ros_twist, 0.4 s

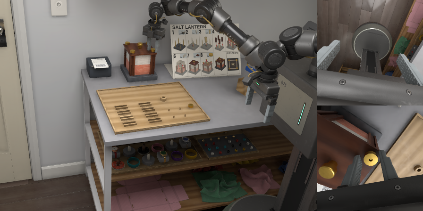R 461 -739 177, -1 0 -100, -69 72 0, 34. L 370 112 307, 0 0 -100, 0 -100 0, 110. Base. Camera 1111 1043 982, -32 -79 -52, -94 33 8

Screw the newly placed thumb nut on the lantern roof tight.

right_twist: {linear: {x: -0.001, y: 0.001, z: 0.001}, angular: {x: 0.01, y: 0.00, z: 1.59}}
right_gripper: {position: 0.013}
left_twist: {linear: {x: 0.000, y: 0.000, z: 0.000}, angular: {x: 0.00, y: 0.00, z: 0.00}}
left_gripper: {position: 0.110}
cmd_vel: {linear: {x: 0.000, y: 0.000}, angular: {z: 0.000}}
